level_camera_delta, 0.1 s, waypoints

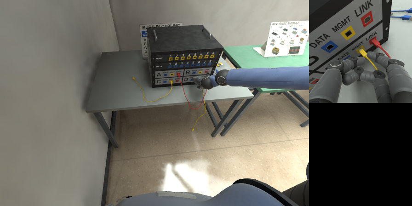R 343 698 818, 7 62 78, 82 41 -40, 0, tips 0 3 167, 15 27 177, -15 -24 120. Base. Head -7 49. Camera 1562, 0 76 65, 100 0 0

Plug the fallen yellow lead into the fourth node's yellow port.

R499500506500499500500t500487501i500475492m500498499 B500500501
